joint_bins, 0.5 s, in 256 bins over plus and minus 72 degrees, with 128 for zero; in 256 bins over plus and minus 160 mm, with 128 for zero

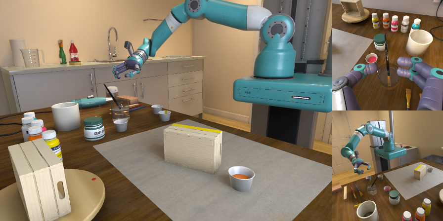R joints 75 63 67 47 84 -61, 391 -441 899, 88 18 -44, 21 -98 1, 28, tips 0 -22 108, 10 21 109, -10 21 109. Torso joints 527. Camera 911 235 994, -72 -64 -27, -65 76 -3

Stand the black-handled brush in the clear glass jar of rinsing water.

128 127 128 128 128 128 67 128 128 128 128 128 128 128 128 128 128
